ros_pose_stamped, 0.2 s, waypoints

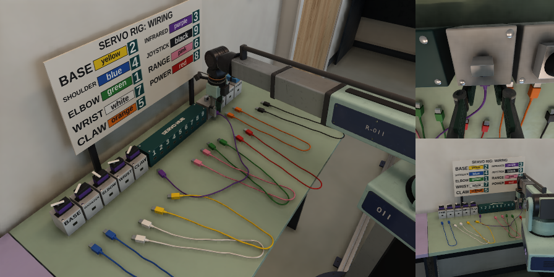R 104 -774 839, 0 0 -100, -95 -32 0, 28. Base. Camera 752 72 1608, -44 -62 -65, -82 58 1
pose: {position: {x: 0.1042, y: -0.7741, z: 0.8388}, orientation: {x: -0.811, y: 0.585, z: -0.001, w: 0.000}}
gripper: {position: 0.0279}
base: {forward: 0.0000, left: 0.0000, turn_left: 0.000}

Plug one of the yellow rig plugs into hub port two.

pose: {position: {x: 0.1048, y: -0.7733, z: 0.8588}, orientation: {x: -0.813, y: 0.582, z: -0.001, w: 0.000}}
base: {forward: -0.0002, left: -0.0001, turn_left: 0.000}
